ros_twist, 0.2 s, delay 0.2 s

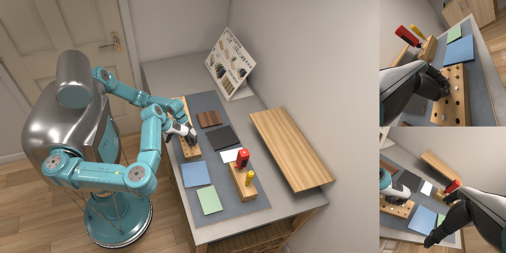R 462 1 257, 0 0 -100, 100 0 0, 96, tips 15 -12 123, 21 106 124, 4 106 125. L 496 137 62, 0 0 -100, -79 61 0, 0, tips 15 -39 124, 24 -55 126, 7 -54 125. Base. Camera 529 -694 1219, -2 63 -78, 100 4 0

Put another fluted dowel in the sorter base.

right_twist: {linear: {x: 0.000, y: 0.000, z: 0.000}, angular: {x: 0.00, y: 0.00, z: 0.00}}
right_gripper: {position: 0.096}
right_thumb: {thumb_x: 0.000, thumb_y: 0.000, thumb_z: 0.000}
right_index: {index_x: 0.000, index_y: 0.000, index_z: 0.000}
right_middle: {middle_x: 0.000, middle_y: 0.000, middle_z: 0.000}
left_twist: {linear: {x: -0.010, y: 0.019, z: 0.072}, angular: {x: 0.00, y: 0.00, z: 0.00}}
left_gripper: {position: 0.000}
left_thumb: {thumb_x: 0.000, thumb_y: 0.000, thumb_z: 0.000}
left_index: {index_x: 0.000, index_y: 0.000, index_z: 0.000}
left_middle: {middle_x: 0.000, middle_y: 0.000, middle_z: 0.000}
cmd_vel: {linear: {x: 0.000, y: 0.000}, angular: {z: 0.00}}
